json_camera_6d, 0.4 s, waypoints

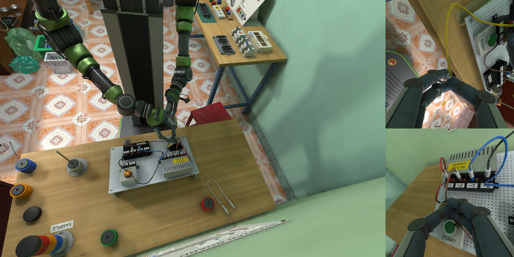R -88 45 781, 56 81 18, -79 59 -18, 0, tips 0 -3 146, 12 4 147, -12 4 147. L -124 -52 908, -26 92 30, -26 23 -94, 0, tips 0 4 143, 12 -11 147, -12 -2 143. Base. Camera 801, 13 -50 -86
{"right": {"position": [-0.088, 0.045, 0.781], "rotation": [0.254, 0.043, -0.966, -0.787, 0.591, -0.181], "gripper": 0.000, "thumb": [0.000, -0.003, 0.146], "index": [0.012, 0.004, 0.147], "middle": [-0.012, 0.004, 0.147]}, "left": {"position": [-0.124, -0.052, 0.908], "rotation": [0.931, 0.319, -0.178, -0.259, 0.233, -0.937], "gripper": 0.000, "thumb": [0.000, 0.004, 0.143], "index": [0.012, -0.011, 0.147], "middle": [-0.012, -0.002, 0.143]}, "base": [0.000, 0.000, 0.000]}

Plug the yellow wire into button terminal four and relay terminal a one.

{"right": {"position": [-0.094, 0.043, 0.784], "rotation": [0.254, 0.044, -0.966, -0.787, 0.590, -0.180], "gripper": 0.010, "thumb": [0.000, -0.016, 0.146], "index": [0.012, 0.015, 0.147], "middle": [-0.012, 0.015, 0.147]}, "left": {"position": [-0.124, -0.052, 0.908], "rotation": [0.931, 0.319, -0.178, -0.259, 0.233, -0.937], "gripper": 0.000, "thumb": [0.000, -0.010, 0.136], "index": [0.012, 0.005, 0.140], "middle": [-0.012, 0.004, 0.140]}, "base": [0.000, 0.000, 0.000]}
